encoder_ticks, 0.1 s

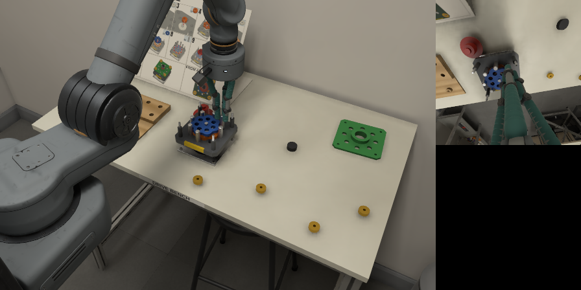R joints 15 -11 40 105 -10 41 -48, 584 -62 103, 0 0 -100, 55 -83 0, 11. Torso joints 844. Base. Camera -147 -461 781, 63 36 -69, 49 -87 0
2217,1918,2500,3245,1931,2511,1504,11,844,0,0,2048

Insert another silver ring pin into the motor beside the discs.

2217,1918,2510,3247,1936,2497,1507,7,844,0,0,2048
